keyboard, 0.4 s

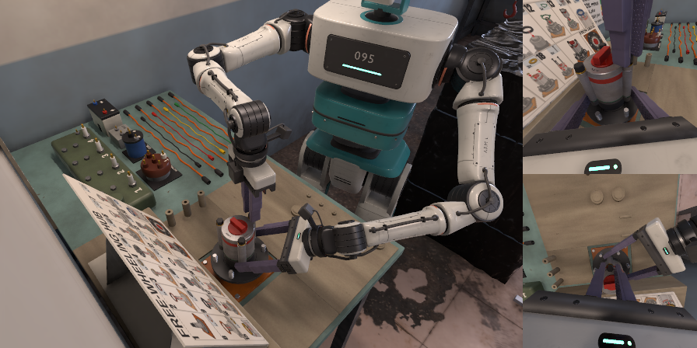R -18 615 531, 0 100 0, 47 0 -88, 22. L -28 712 494, -83 50 24, 27 0 96, 95. Base. Camera 1602, 1 68 73, 100 -1 0

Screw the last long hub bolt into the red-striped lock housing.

R> r1 w1 q48 L> x9
